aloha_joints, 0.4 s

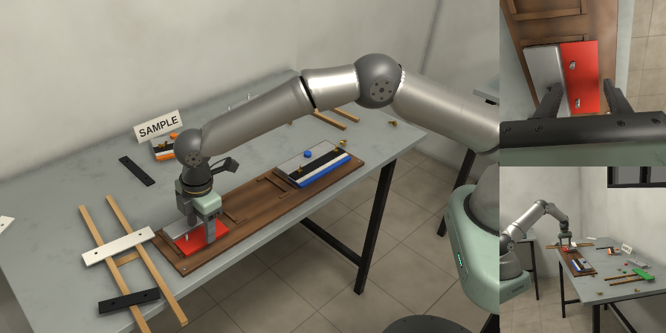R joints -7 59 9 58 -9 64 146, 708 137 50, 0 -1 -100, -77 64 0, 59. Torso joints 535. Camera 481 813 768, 13 -78 -61, -99 -17 0
[-0.130, 1.026, 0.157, 1.016, -0.156, 1.109, 2.551, 0.54, 0.535]

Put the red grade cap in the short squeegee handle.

[-0.080, 0.981, 0.155, 1.044, -0.158, 1.140, 2.463, 0.54, 0.535]
